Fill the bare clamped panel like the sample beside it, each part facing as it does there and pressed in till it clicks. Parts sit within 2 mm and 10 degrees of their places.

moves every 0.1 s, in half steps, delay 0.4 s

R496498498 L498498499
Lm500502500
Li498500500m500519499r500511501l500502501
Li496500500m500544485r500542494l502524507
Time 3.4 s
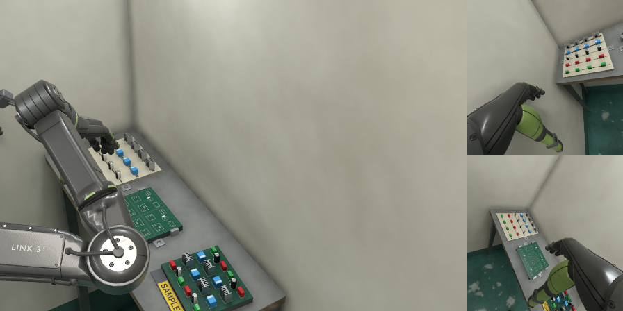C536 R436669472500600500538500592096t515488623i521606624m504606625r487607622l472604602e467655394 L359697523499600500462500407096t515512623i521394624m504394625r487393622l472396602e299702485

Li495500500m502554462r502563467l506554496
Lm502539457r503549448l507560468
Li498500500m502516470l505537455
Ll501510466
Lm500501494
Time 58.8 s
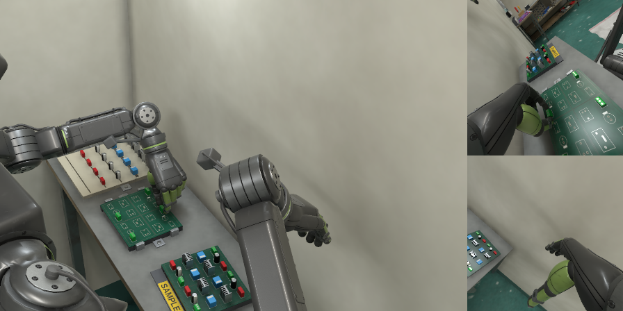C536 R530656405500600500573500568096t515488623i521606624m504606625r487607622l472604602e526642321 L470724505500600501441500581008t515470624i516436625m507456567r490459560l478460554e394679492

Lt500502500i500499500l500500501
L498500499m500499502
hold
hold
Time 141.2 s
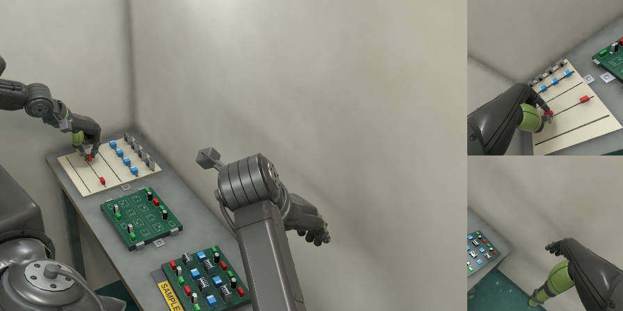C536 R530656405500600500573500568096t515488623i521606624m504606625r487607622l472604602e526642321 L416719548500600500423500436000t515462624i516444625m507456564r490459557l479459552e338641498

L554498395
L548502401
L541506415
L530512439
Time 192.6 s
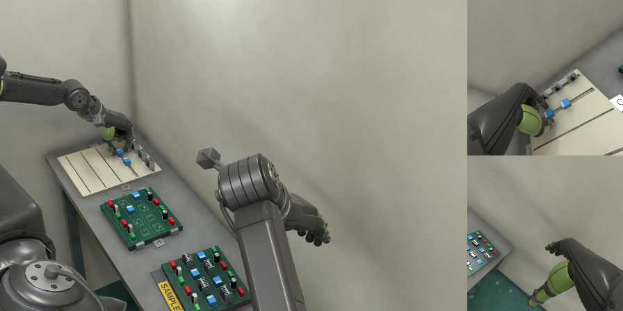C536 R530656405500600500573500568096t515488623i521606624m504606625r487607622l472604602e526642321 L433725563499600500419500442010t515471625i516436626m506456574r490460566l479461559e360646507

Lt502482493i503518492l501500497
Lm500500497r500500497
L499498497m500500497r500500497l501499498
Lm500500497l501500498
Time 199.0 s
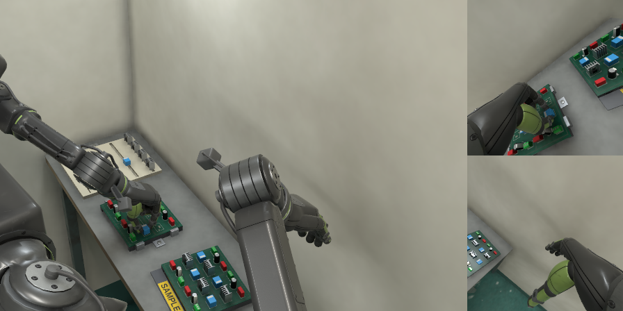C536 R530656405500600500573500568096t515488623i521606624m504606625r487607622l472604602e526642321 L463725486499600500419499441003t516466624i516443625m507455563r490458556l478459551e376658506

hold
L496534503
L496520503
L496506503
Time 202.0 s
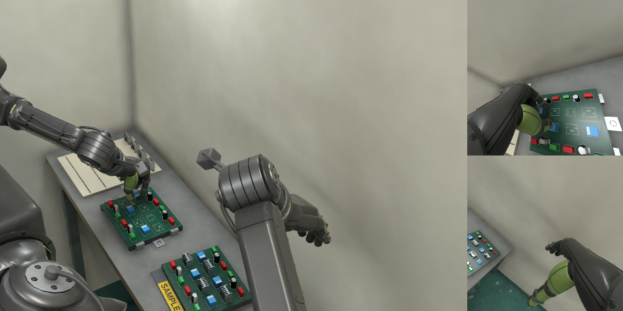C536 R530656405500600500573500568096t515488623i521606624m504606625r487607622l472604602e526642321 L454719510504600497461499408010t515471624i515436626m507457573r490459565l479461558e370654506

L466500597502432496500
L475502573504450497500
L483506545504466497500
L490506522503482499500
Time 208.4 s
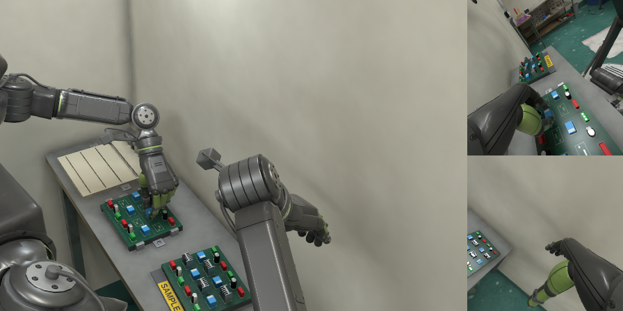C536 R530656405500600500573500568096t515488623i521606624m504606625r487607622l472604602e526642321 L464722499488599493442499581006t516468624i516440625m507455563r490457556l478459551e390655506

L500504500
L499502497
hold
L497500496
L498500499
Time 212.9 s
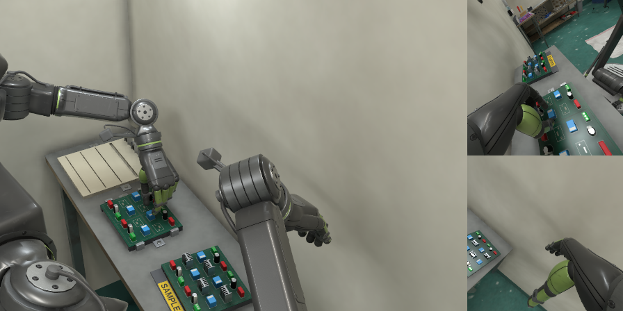C536 R530656405500600500573500568096t515488623i521606624m504606625r487607622l472604602e526642321 L464719501489599492438499578012t515472624i515435625m507456569r490459561l478461556e388653507

L473498610508416498500m500500502
L474498613510416498500m500500502l500500501
L475498611509416500500m500500502
L477498603508420502500
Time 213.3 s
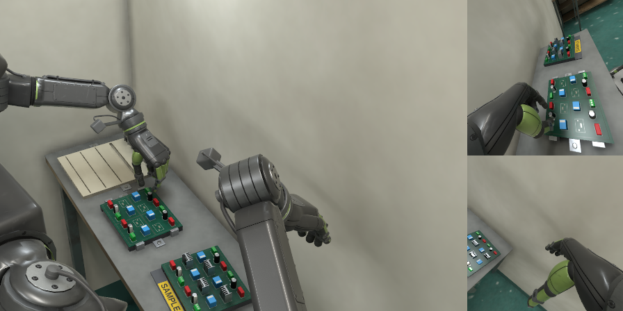C536 R530656405500600500573500568096t515488623i521606624m504606625r487607622l472604602e526642321 L460717519495600492409499542012t515473624i516434625m506457571r490460565l479461558e375651508

L479500591508430502500
L485504567508448502500e518488505
L492508541505466503500
L496506520504484502500
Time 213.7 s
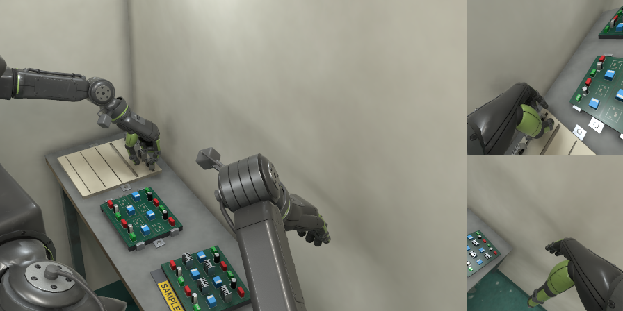C536 R530656405500600500573500568096t515488623i521606624m504606625r487607622l472604602e526642321 L454717544500600496402499479012t515473624i516434625m506457574r490460566l479461560e367646508

L497506505502494501500
hold
hold
hold
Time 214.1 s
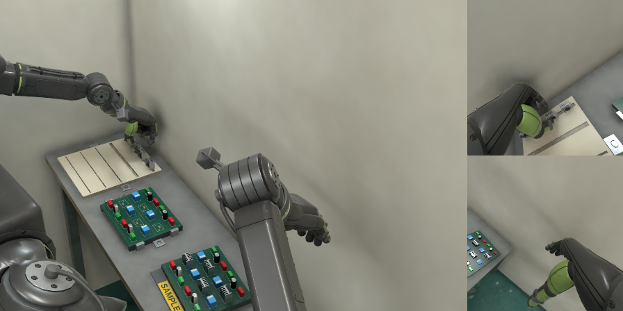C536 R530656405500600500573500568096t515488623i521606624m504606625r487607622l472604602e526642321 L450718559500600500418500442012t515473624i516434625m506457574r490460566l479461560e369644509

L499508497500504500500
L500516496500506500500
L499516497
L500510500502502501500
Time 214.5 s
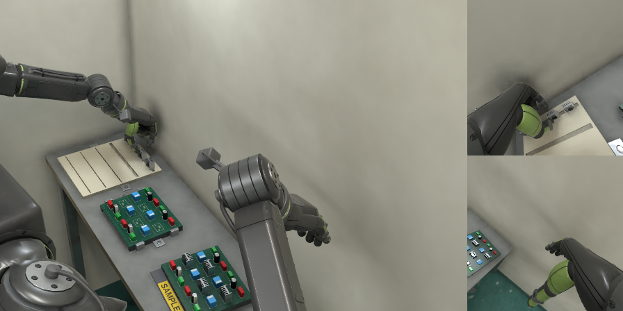C536 R530656405500600500573500568096t515488623i521606624m504606625r487607622l472604602e526642321 L450719560500600500420500440012t515473624i516434625m506457574r490460566l479461560e370644509

L499506497
L499502497500500500500t500496500i500503500
L498500499500498500500
L498498499500496500500i500503500
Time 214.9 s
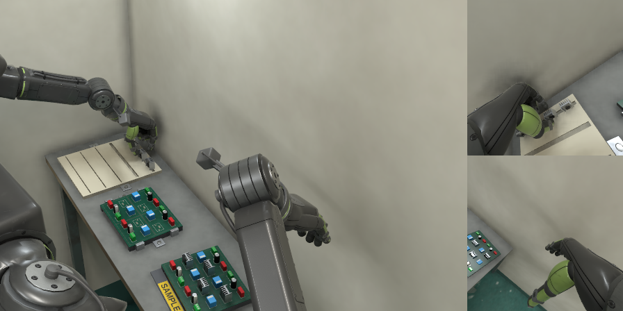C536 R530656405500600500573500568096t515488623i521606624m504606625r487607622l472604602e526642321 L450722560500600500418500442012t515473624i516434625m506457574r490460566l479461560e371646509

L499498497t500497500i500503500
Li500503500
L499500497t500497500i500504500
Lt500501500i499500500
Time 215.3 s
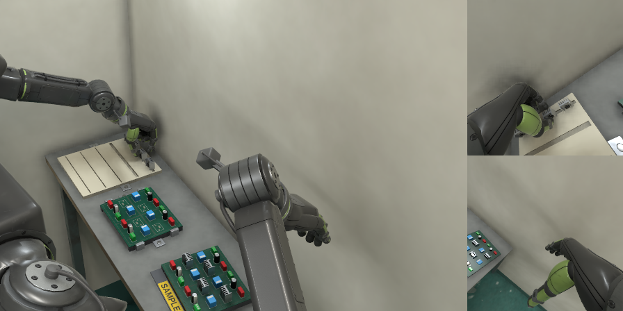C536 R530656405500600500573500568096t515488623i521606624m504606625r487607622l472604602e526642321 L450723560499600500418500442008t515470624i516436625m506457574r490460566l479461560e371647509

Lt501495498i501505498m500500499r500500499l500500499
Lt501489496i502511496m500500497r500500497l501500497
Lt502484495i503515495
Li502514495m500500497r500500497l501499497
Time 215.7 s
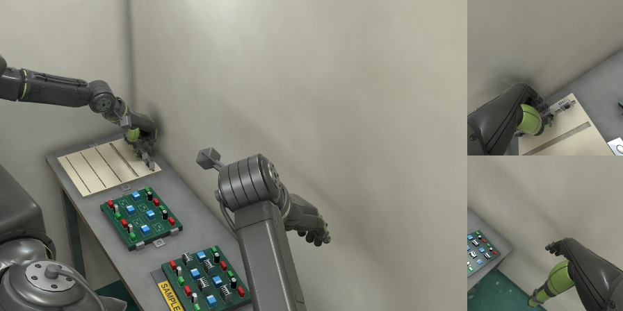C536 R530656405500600500573500568096t515488623i521606624m504606625r487607622l472604602e526642321 L450723560499600500419500441005t515467624i516439625m506457574r490460566l479461560e371647509

Lm500500497r500500497l501499497
L498492499m500500497r500500497
L499482497m500500497r500500497l500500498
L499466493m500500497r500500497l500500498
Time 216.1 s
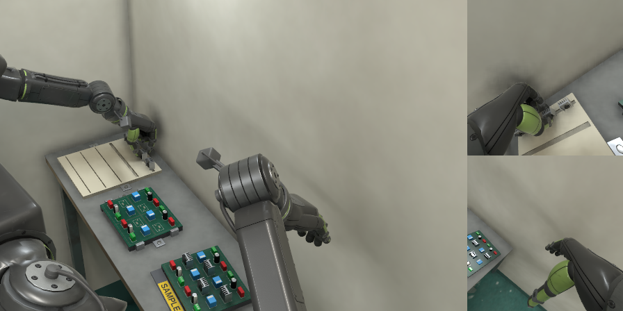C536 R530656405500600500573500568096t515488623i521606624m504606625r487607622l472604602e526642321 L450724560499600500419500441003t515466623i516440625m506457572r490460563l479461557e372647509

L500454482
L503454456m500500497r499499498l500499498
L506466426
L508482400
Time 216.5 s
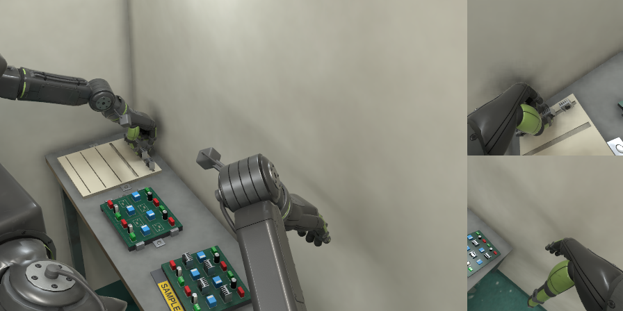C536 R530656405500600500573500568096t515488623i521606624m504606625r487607622l472604602e526642321 L450721560499600500419499441003t515466623i516440625m507456568r491460560l479460554e371646509

L509494385t501486495m500499498r500499499l500499499e475494496
L510498376e486500497
L511498374e496506498
L511498374r500498499e507512499
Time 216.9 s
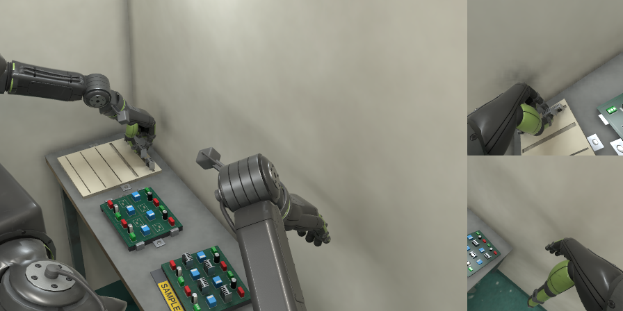C536 R530656405500600500573500568096t515488623i521606624m504606625r487607622l472604602e526642321 L451713548499600501419500441003t515466623i516440625m507456565r490459557l479459552e365642509

L511498377e515514501
L509506385
L509514398
L507524424
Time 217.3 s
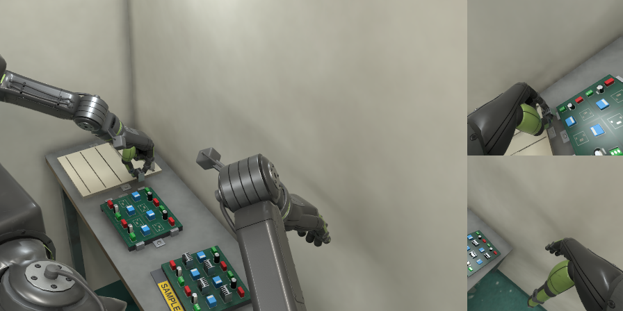C536 R530656405500600500573500568096t515488623i521606624m504606625r487607622l472604602e526642321 L454713522499600501419500441003t515466623i516440625m507455563r490458556l478458551e361642508

L504528454498500499500
L501522478
L499512493
hold
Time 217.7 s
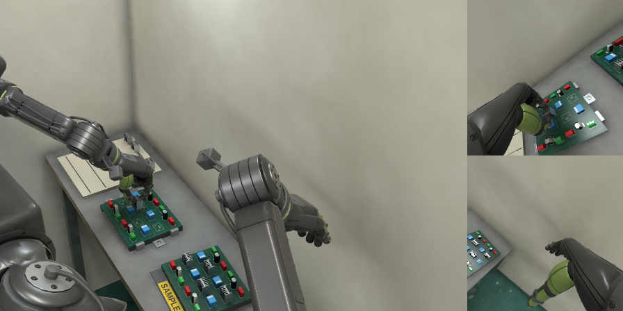C536 R530656405500600500573500568096t515488623i521606624m504606625r487607622l472604602e526642321 L457716498499600501419500441003t515466623i516440625m507455563r490457556l478458551e366646508

hold
hold
hold
L497498501
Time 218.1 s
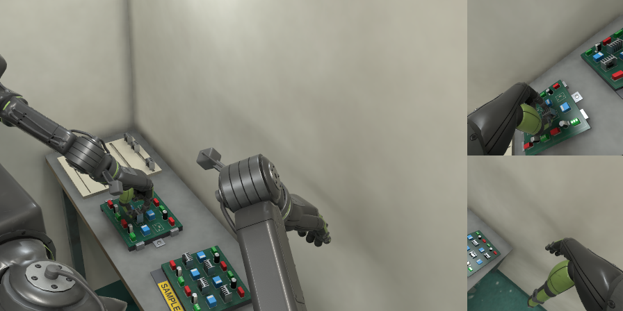C536 R530656405500600500573500568096t515488623i521606624m504606625r487607622l472604602e526642321 L457720494500600500419500441003t515466623i516440625m507455563r490457556l478458551e369650507

hold
L497498501
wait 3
L498502499
L499506497
L499506497
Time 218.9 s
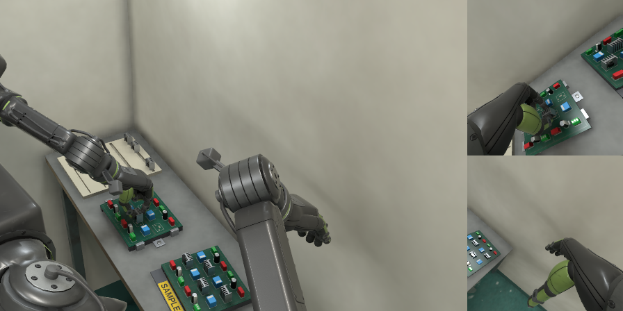C536 R530656405500600500573500568096t515488623i521606624m504606625r487607622l472604602e526642321 L457720494500600500419500441003t515466623i516440625m507455563r490457556l478458551e368650507

L498504499
L499502502
hold
L498498499
L499498497
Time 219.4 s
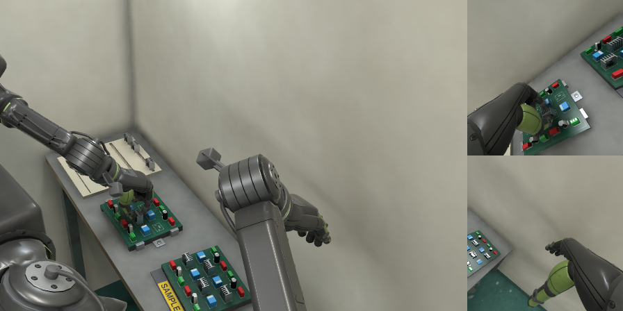C536 R530656405500600500573500568096t515488623i521606624m504606625r487607622l472604602e526642321 L457721494500600500419500441003t515466623i516440625m507455563r490457556l478458551e369651507

L499498497
L496498498
hold
L497500501
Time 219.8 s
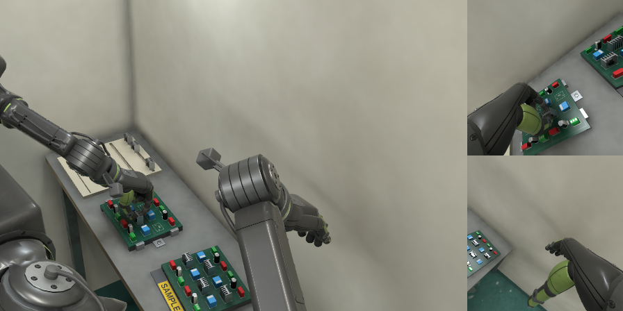C536 R530656405500600500573500568096t515488623i521606624m504606625r487607622l472604602e526642321 L457722494500600500419500441003t515466623i516440625m507455563r490457556l478458551e369651507

hold
hold
hold
L498508499t502477491i504523490r500500501l500500501
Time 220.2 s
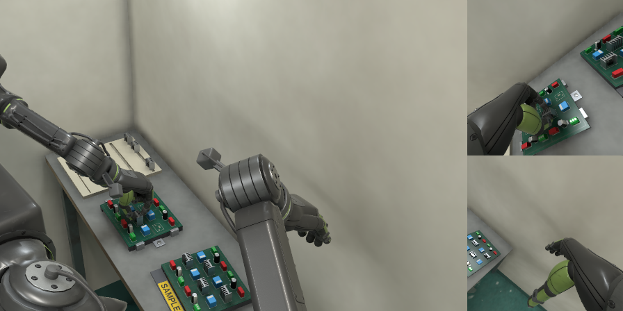C536 R530656405500600500573500568096t515488623i521606624m504606625r487607622l472604602e526642321 L457722494500600500419500441003t515466623i516440625m507455563r490457556l478458551e369651507

L498516499t504467484i507532483
L498522499t504466483i505533482
L498528499r500500499e510508498
L497526501l500500499
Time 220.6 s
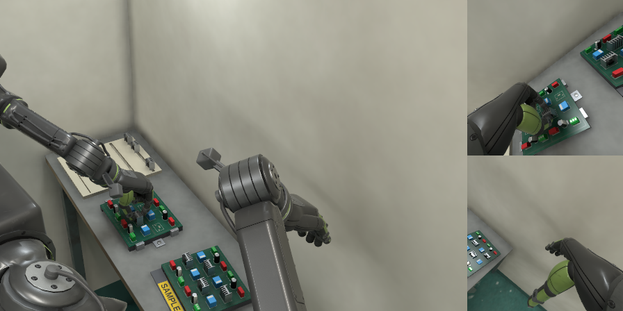C536 R530656405500600500573500568096t515488623i521606624m504606625r487607622l472604602e526642321 L457722494500600500419500441003t515466623i516440625m507455563r490457556l478458551e369651507

hold
L497516501
L497504501
L497498501
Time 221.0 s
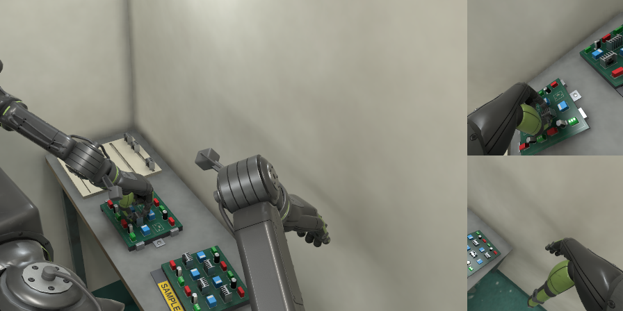C536 R530656404500600500573500568096t515488623i521606624m504606625r487607622l472604602e526642321 L457723494501600501419501441002t514466623i516442624m507455563r490457557l478458552e369652507

L497494501
L497494501
hold
hold
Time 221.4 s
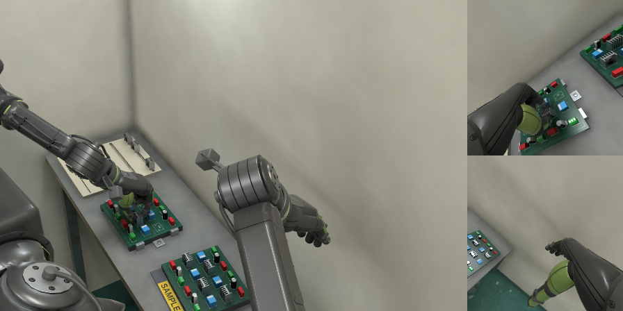C536 R530656404500600500573500568096t515488623i521606624m504606625r487607622l472604602e526642321 L457723494500600500419500441002t514466623i516442624m507455563r490457556l478458551e369652507

hold
Lt504472488i504525488
Lt501490497i501509497
L498494499t500501500i500499500
